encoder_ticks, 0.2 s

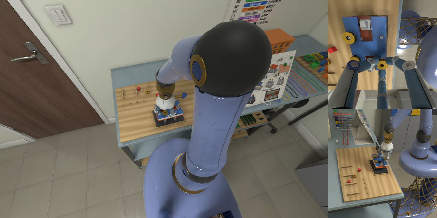R joints -11 6 -6 136 0 38 -144, 358 27 125, 0 -1 -100, -86 51 0, 19, tips 0 -18 146, 14 8 146, -16 9 146. Torso joints 518. Base. Head -15 57. Camera 7 132 729, 52 -14 -84, -27 -96 0
1921,2117,1982,3596,2053,2480,405,19,0,-18,146,14,8,146,-16,9,146,518,0,0,2048,1872,2699

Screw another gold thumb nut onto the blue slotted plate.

1921,2129,1983,3601,2052,2463,407,5,0,-5,140,-2,-1,137,-1,-2,137,518,0,0,2048,1873,2699
